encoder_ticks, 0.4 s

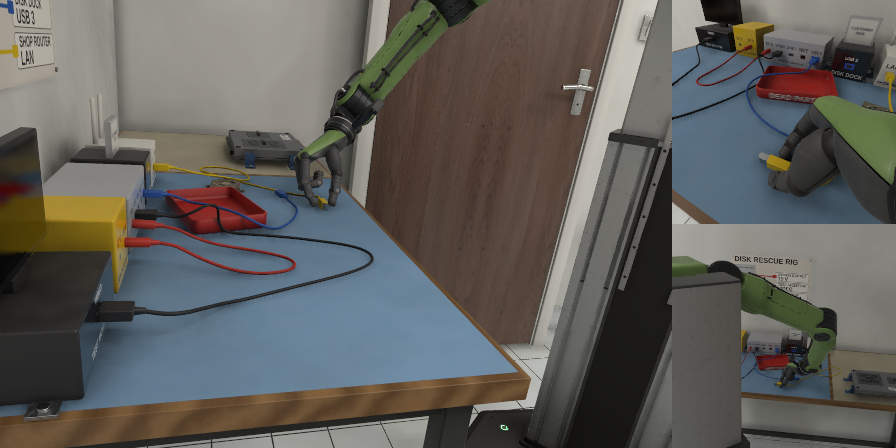R joints -45 61 71 22 102, 268 -526 15, 26 43 -86, 87 -49 2, 10, tips 16 29 125, 15 64 126, 7 44 69, -10 40 65. Torso joints 772. Base. Camera 970 -15 268, -78 -53 -33, -58 81 10
1541,2743,2860,2299,3206,10,16,29,125,15,64,126,7,44,69,-10,40,65,772,0,0,2048

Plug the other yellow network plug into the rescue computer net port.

1512,2789,2865,2337,3249,12,13,27,124,15,64,126,7,43,73,-10,41,66,772,0,0,2048
